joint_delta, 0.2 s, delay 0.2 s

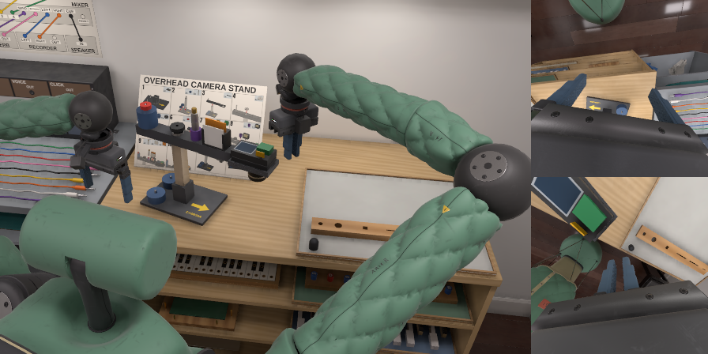R joints 136 31 -112 104 -52 85 3, 668 -50 292, 0 1 -100, 87 -49 0, 13. L joints 139 73 -100 141 128 -101 71, 393 300 237, 0 0 -100, 0 100 0, 110. Torso joints 472. Base. Camera -276 -446 966, 72 36 -59, 45 -89 2

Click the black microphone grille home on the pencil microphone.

R490551433569452438613500 L500501500500500499499500 B500500500
